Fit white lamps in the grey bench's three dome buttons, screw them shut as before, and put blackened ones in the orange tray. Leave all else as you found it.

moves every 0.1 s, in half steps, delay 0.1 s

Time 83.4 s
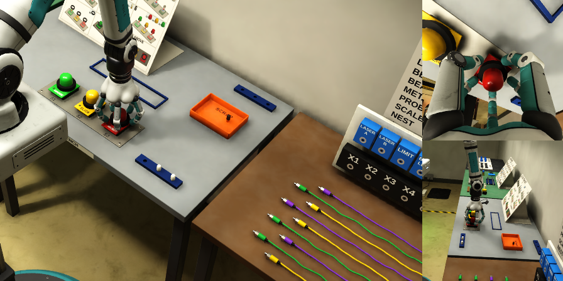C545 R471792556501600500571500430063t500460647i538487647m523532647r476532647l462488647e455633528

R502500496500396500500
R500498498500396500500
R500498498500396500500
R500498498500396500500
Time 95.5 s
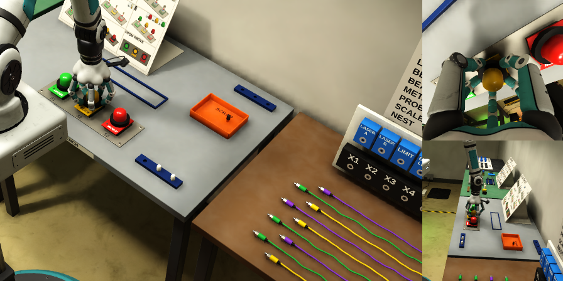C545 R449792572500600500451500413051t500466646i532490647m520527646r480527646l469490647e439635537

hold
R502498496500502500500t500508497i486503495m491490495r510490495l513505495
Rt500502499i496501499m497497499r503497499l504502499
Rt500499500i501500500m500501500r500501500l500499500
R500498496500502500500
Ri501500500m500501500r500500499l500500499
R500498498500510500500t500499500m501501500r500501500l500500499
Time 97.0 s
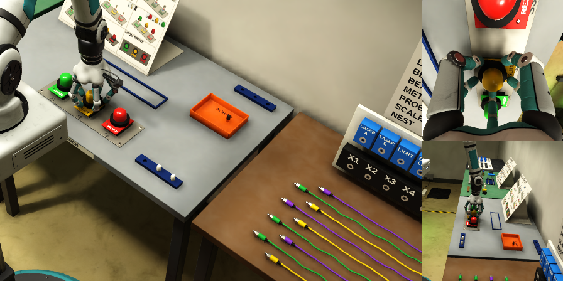C545 R449792572499600500401499516062t500461646i538488647m523532647r477532647l462488647e439635537

R500498496500604500500t500499500m500501500
R500498498500604498500
R500498498500606500500
R500498498500606500500
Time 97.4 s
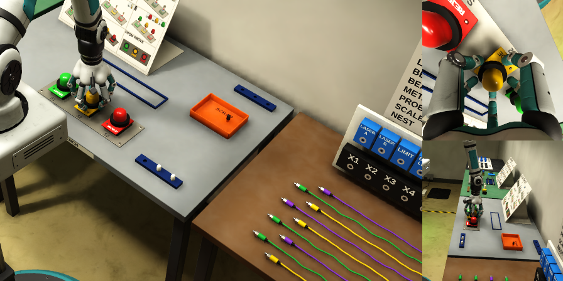C545 R449792572500600500435500576063t500460647i538488647m523532647r477532647l462488647e439635537

R502498498500604500500
R500498498500604500500
R500498496500606500500
R500498496500606500500
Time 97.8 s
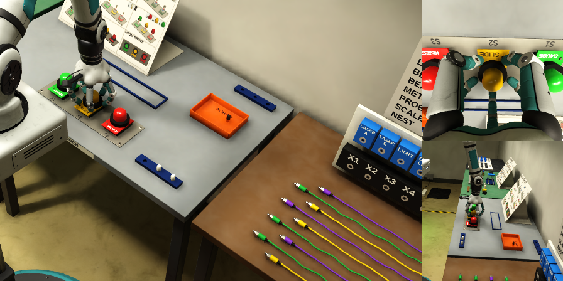C545 R449792572500600500518500598063t500460646i538488647m523533647r477532647l462488647e439635537

R500498498502604500500
R500498498502604500500
R500498498500604500500
R500498498500606500500
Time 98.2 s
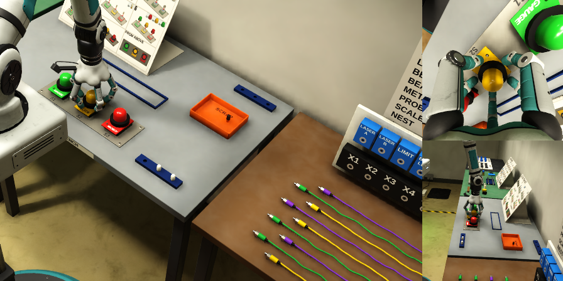C545 R449792572500600500577500564063t500460646i538488647m523533647r477532647l462488647e439634537

R500498498500606500500
R500498496500604500500
R500498498500604500500
R500498498500606500500
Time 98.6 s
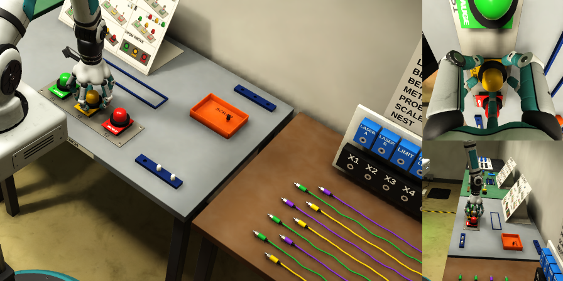C545 R449792572500600500598500481063t500460646i538488647m523533647r476532647l462488647e439635537

R500498498500602500500
R500498496500568500500
R500498496502528500500
hold
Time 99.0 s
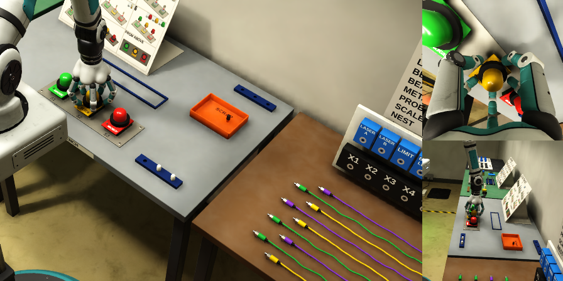C545 R449792572500600499571500430063t500460646i538488647m523533647r477532647l462488647e439635537

hold
Rt500502500i496501500m498497500r502498500l503501500
Rt500505500i494502500m497495500r503496500l505502500
R500498498500498500500r503496500l505502500
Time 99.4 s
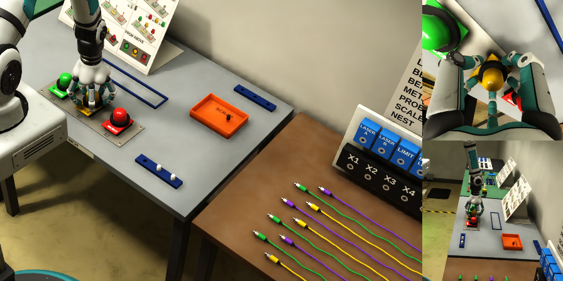C545 R449792572500600500569500428061t500461646i536489647m522531647r477531647l463488647e439634537

R500498498500490500500t500505500i494502500m497495500r503496500l505502500
R500498498500456500500t500505500i499500499m500499500r503496500l501500500
R500498498500418500500t500501500i497500499m499498499r501499499l502501499
R500498498500398500500t500503498i492502497m496494497r504495497l507502497
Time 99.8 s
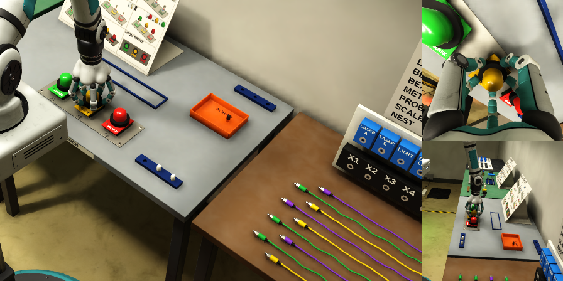C545 R449792572500600500584500446054t500466647i534489647m521529647r479528647l466489647e439634537

R500498498500394500500t500504498i491503497m495492497r505494497l508503497
R500498498500394500500
R500496498500394500500m496493498
R500496498500394500500
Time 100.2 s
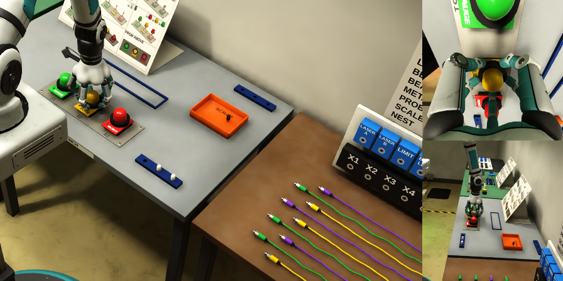C545 R449792572500600500598500522052t500466646i533490647m520528647r480528646l467489647e439634537

R500496498500396500500
R500496498500396500500
R500496498500394500500
R500496498500394500500
